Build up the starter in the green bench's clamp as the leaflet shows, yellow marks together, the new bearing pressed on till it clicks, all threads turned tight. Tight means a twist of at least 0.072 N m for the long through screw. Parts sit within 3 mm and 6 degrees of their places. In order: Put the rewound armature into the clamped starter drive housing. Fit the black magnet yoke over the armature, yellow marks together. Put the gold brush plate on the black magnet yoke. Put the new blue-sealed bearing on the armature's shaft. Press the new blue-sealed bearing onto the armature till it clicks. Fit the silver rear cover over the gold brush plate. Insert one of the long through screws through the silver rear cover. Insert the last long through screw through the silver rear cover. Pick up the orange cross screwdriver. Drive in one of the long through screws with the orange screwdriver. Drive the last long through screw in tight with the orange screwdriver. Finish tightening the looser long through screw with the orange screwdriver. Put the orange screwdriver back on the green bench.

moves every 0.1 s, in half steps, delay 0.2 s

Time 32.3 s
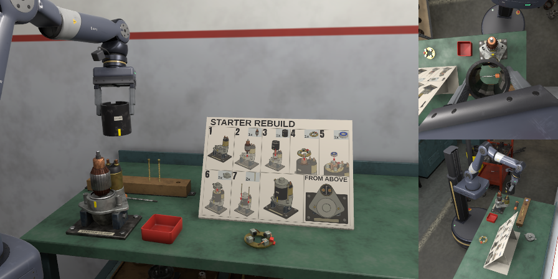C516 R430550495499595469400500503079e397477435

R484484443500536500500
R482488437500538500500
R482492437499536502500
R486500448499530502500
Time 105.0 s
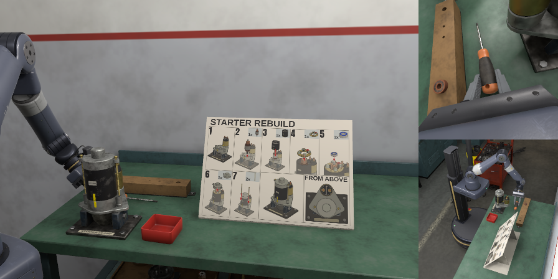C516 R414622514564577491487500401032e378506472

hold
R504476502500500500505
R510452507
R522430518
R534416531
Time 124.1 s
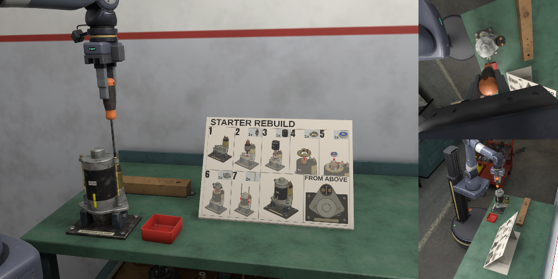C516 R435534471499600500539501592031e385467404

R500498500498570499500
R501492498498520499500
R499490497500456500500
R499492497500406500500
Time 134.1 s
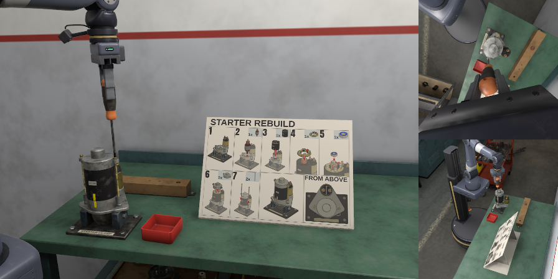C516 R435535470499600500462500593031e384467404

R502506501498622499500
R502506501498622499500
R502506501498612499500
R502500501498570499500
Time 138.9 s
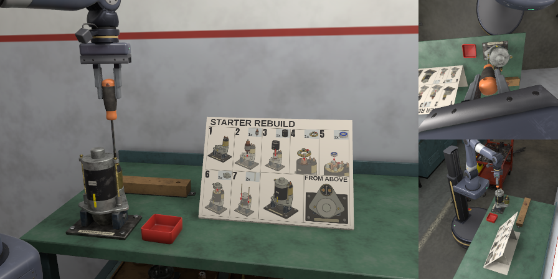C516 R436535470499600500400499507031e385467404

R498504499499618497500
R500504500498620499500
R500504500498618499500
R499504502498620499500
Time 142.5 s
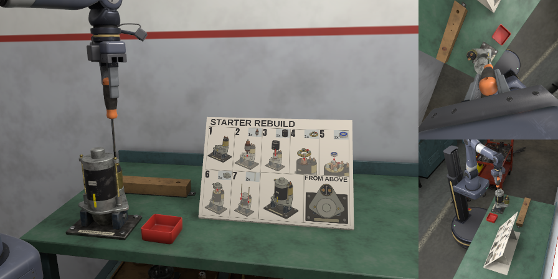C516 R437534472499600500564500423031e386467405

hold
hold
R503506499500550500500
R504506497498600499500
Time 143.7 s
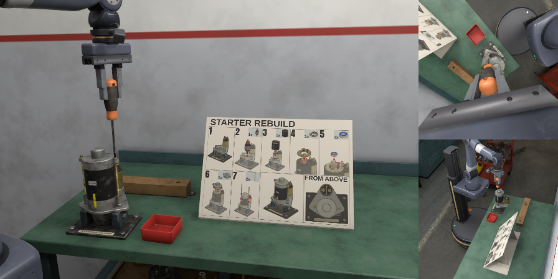C516 R437535470499600500423499436031e385467404

R499506497499622497500
R499506497499620497500
R498506499499620497500
R498506499499620497500
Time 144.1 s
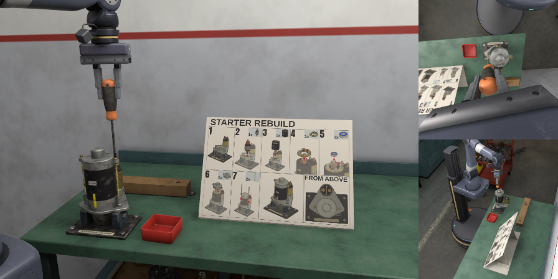C516 R436535470499600500400499508031e385467404

R500506500499622497500
R500506500498620499500
R499506502498620499500
R499506502498618499500
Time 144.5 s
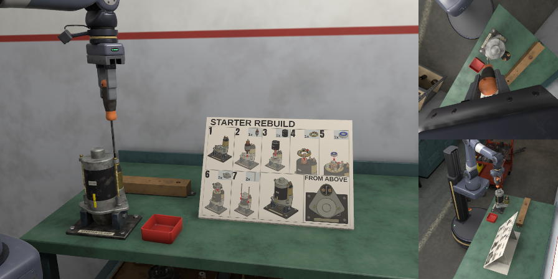C516 R435535470499600500454500589031e385467404

R501506503498618499500
R502506501498620499500
R502506501498620499500
R502506501498612499500
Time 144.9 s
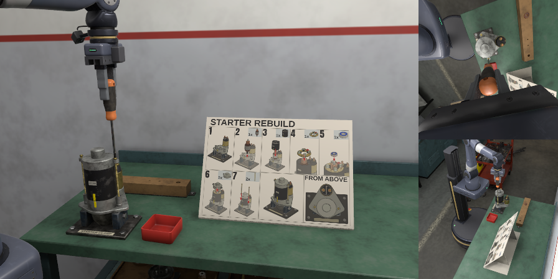C516 R435535471499600500539501592031e385467404

R502506501498572499500
hold
R501506498500506500500
hold
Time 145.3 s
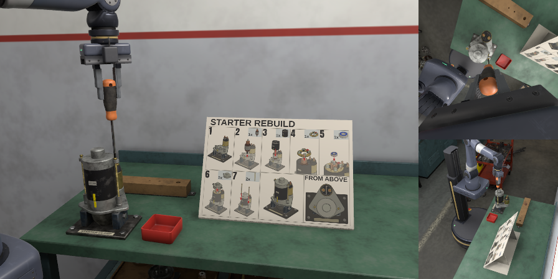C516 R436535472499600500586501551031e385467405

R501504498498500499500
R500490500498490499500
R498476499500474500500
R496470500500442500500
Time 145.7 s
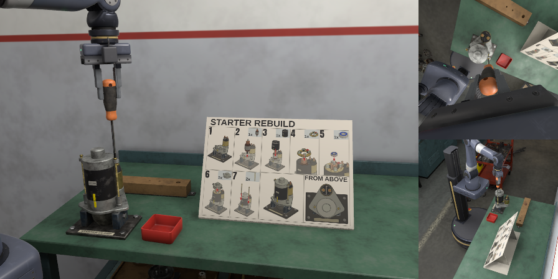C516 R436535472499600499586501551031e385467405

R491474500500414500500
R488480501500400500500
R487482500501396503500
R486484502499396502500
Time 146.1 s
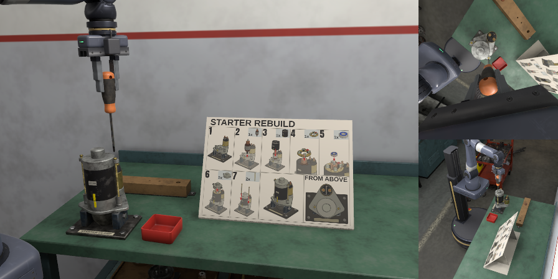C516 R435530472500600499559501581031e385467404

R485488503500394500500
R483490503500392500500
R484492501501394503500
R486492502501396503500
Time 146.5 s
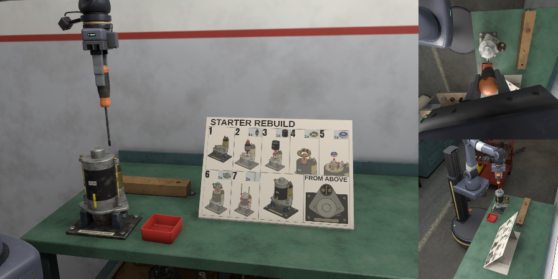C516 R431527472500600499483501599031e383467403

R485492503499394502500
R483494503500392500500
R484496501500394500500
R484496501500396500500
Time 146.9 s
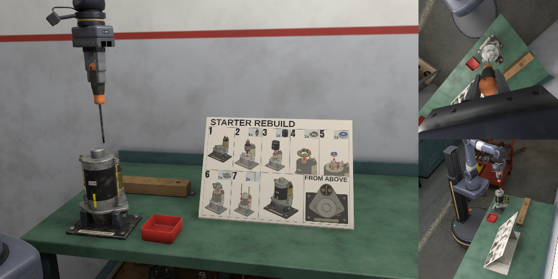C516 R427525473500600499412500547031e382467402

R485496503499394502500
R485496503501394503500
R483496503501392503500
R484498501500394500500
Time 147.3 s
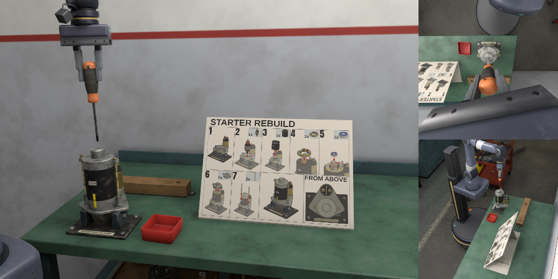C516 R424524474500600499402500480031e382467401

R483498503500392500500
R483498503502392501500
R481498502502394501500
R481500502500396500500
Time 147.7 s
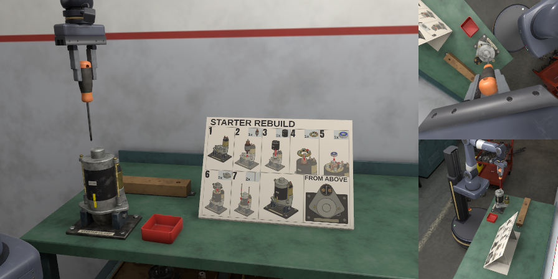C516 R420524475500600499456499410031e381467400

R480504503499396502500
R480506503499398502500
R483508503500404500500
R486508502502420501500
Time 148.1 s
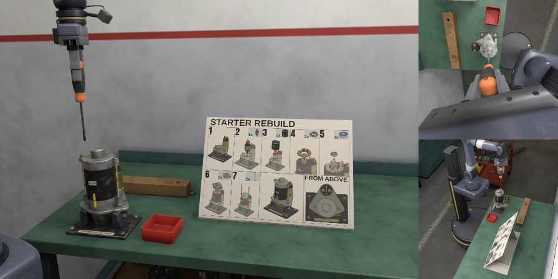C516 R415524475500600499534499406031e380467399

R490510502501440503500
R496512500500460500500
R500512500500478500500
R501506498500490500500
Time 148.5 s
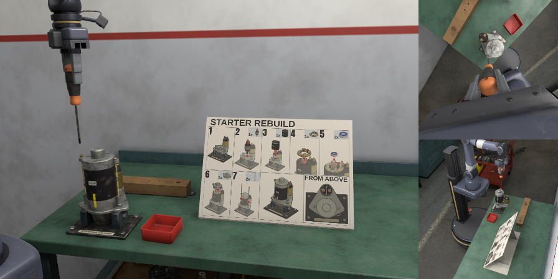C516 R413527476499600499578500438031e380467398

hold
hold
hold
hold
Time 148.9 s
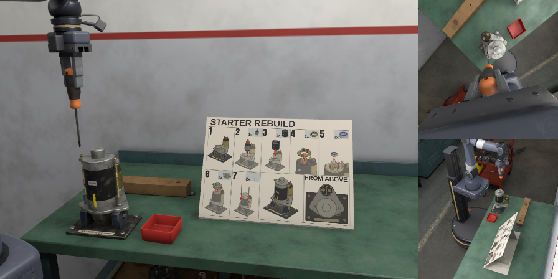C516 R413528476500600499582500443031e380467398

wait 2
R504506502502500501500
R507512504
R504514500502500501500
R499514497
R497512496
R499510497
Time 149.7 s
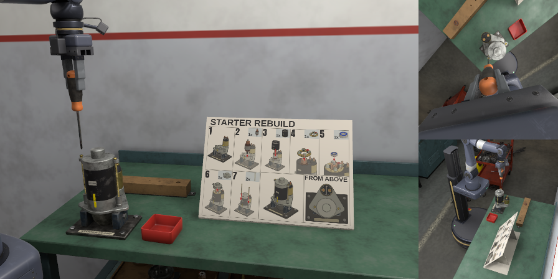C516 R413530476499600500582501443031e380467399

R499508497
R499506497
R501506498
R501504498
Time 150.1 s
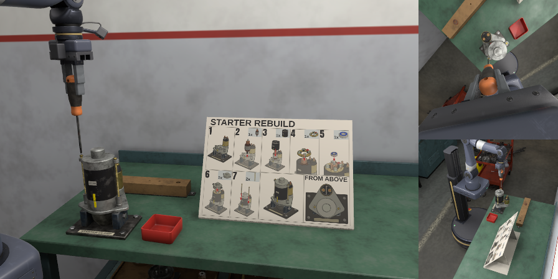C516 R413533476499600501582501443031e380467398

R501502498
hold
R500500500
hold
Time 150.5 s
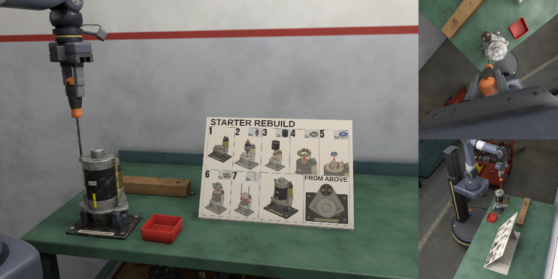C516 R413534476499600500582501443031e380467398

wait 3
R500500500
hold
hold
R500504500
R500506500
hold
hold
R502508501502550501500
R503510499502598501500
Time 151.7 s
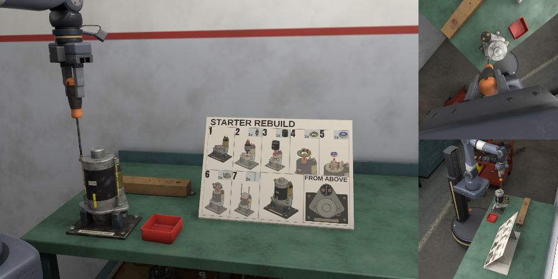C516 R413534476500600500582500443031e380467398

R504510497502614501500
R504510497502620501500
R503510499499618502500
R501510498499620502500
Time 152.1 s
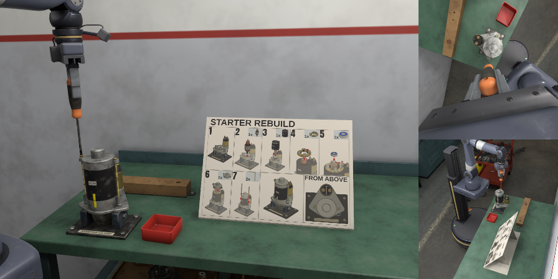C516 R413534475500600501528501404031e380467398

R499510497500620500500
R499510497500620500500
R499510497500618500500
R499510497500618500500
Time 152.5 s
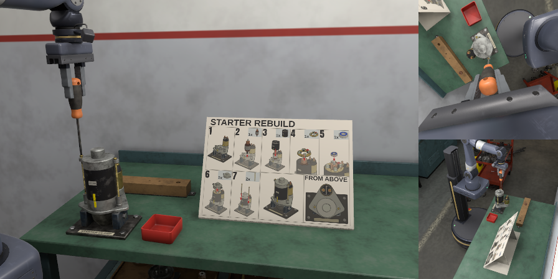C516 R413534475500600500442500419031e379467397

R498510499500620500500
R498510499500620500500
R498510499500620500500
R497510501500620500500
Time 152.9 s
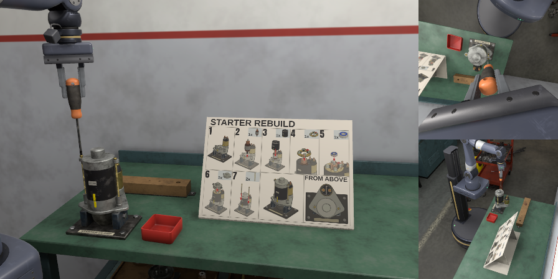C516 R413534474500600501402500482031e379467397

R499510502500618500500
R499510502499620502500
R499510502499618502500
R498510504500620500500
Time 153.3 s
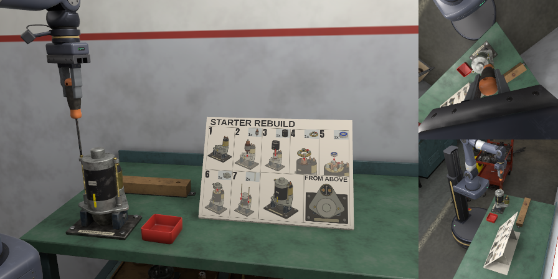C516 R412534474500600501432499573031e379467397

R500510504500622500500
R501510503499618502500
R503510504499618502500
R501508503499612502500
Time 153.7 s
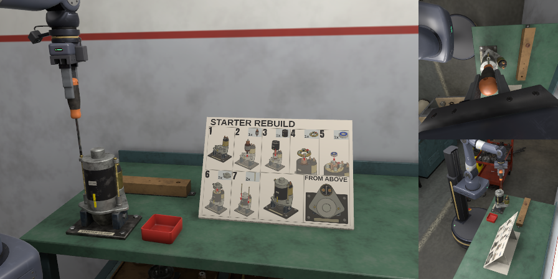C516 R411534475500600501515499599031e379467397

R501502503500570500500
R500496500500518500500
R501494498500456500500
R500492496502408501500
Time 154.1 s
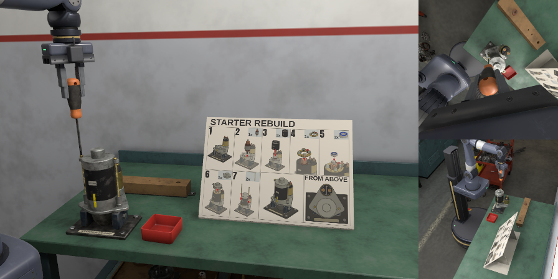C516 R412534476500600500570500571031e379467398

R500496496500386500500
R500498496500382500500
R502500496500382500500
R503500495500384500500
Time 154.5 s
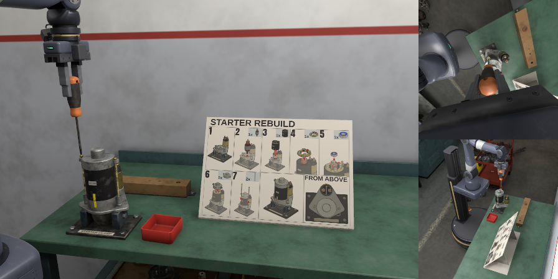C516 R411533475500600500509500600031e379467397

R503500495500382500500
R504498497501382498500
R505498498501384498500
R505500498500384500500
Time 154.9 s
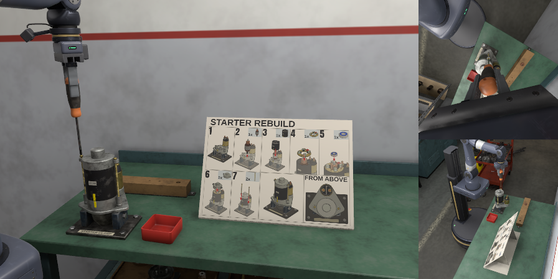C516 R412533474499600500428499570031e379467396

R504500500500384500500
R504500500500380500500
R504500502500380500500
R504500502500382500500
